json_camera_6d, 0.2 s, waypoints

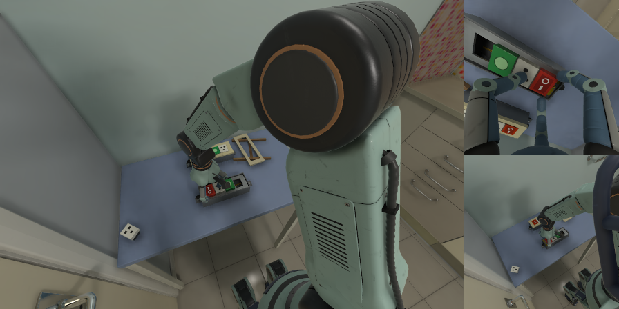R -82 122 650, 3 64 77, -94 29 -20, 56, tips 0 -35 145, 32 18 146, -32 18 146. Base. Camera 631, 0 -66 -75
{"arm": {"position": [-0.082, 0.122, 0.650], "rotation": [0.351, 0.712, -0.608, -0.936, 0.290, -0.200], "gripper": 0.056, "thumb": [0.000, -0.035, 0.145], "index": [0.032, 0.018, 0.146], "middle": [-0.032, 0.018, 0.146]}, "base": [0.000, 0.000, 0.000]}

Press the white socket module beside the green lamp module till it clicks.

{"arm": {"position": [-0.086, 0.122, 0.647], "rotation": [0.348, 0.708, -0.614, -0.937, 0.267, -0.223], "gripper": 0.049, "thumb": [0.000, -0.033, 0.145], "index": [0.025, 0.015, 0.145], "middle": [-0.026, 0.015, 0.145]}, "base": [0.000, 0.000, 0.000]}
